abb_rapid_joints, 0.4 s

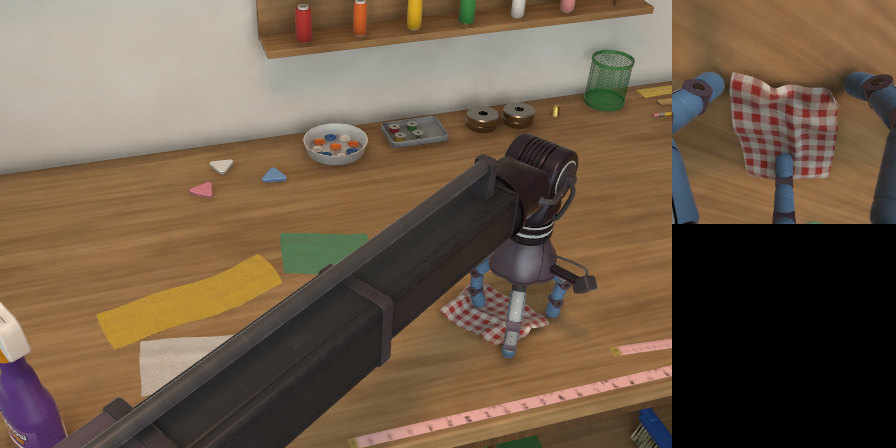R joints 12 213 211 0 -90 -147, 894 -185 816, 0 -1 -100, -71 71 0, 102, tips 0 -61 147, 52 30 147, -48 28 148. Torso joints 582. Camera 84 -362 1580, 69 39 -60, 49 -87 0
MoveAbsJ [12.2,213.1,211.4,-0.3,-89.9,-147.3], vmax, fine, tool0;
g_MoveTo 101.7;
Set_thumb [0.0,-60.6,146.6];
Set_index [52.5,30.5,146.8];
Set_middle [-47.8,27.9,147.7];
Set_torso [581.8];

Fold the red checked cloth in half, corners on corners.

MoveAbsJ [11.9,213.2,211.5,-1.8,-90.0,-147.0], vmax, fine, tool0;
g_MoveTo 104.6;
Set_thumb [0.0,-60.7,146.6];
Set_index [52.5,30.2,146.8];
Set_middle [-51.9,30.4,147.1];
Set_torso [613.9];
